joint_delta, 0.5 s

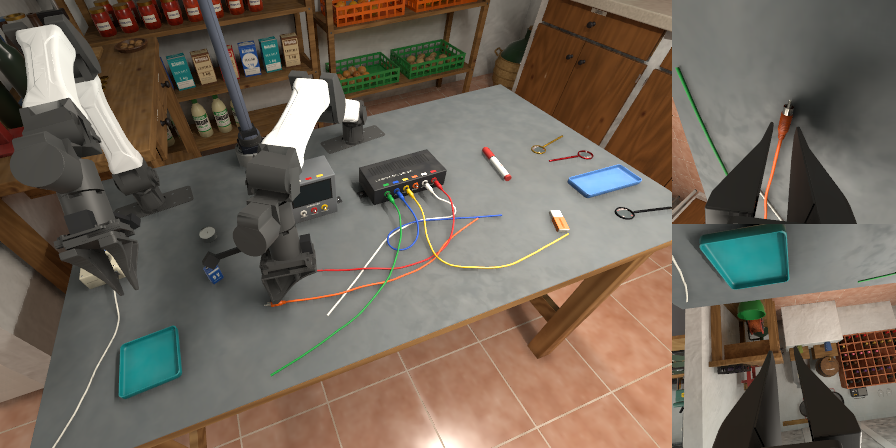R joints -2 -9 117 22 90 -2, 450 -312 153, 76 -2 -65, 0 100 -3, 19. L joints 42 59 40 62 102 113, 494 -102 25, 36 -5 -93, -89 29 -36, 21. Camera 872 -115 599, -63 26 -73, 44 90 -6

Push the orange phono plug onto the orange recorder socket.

L500512491499501505500
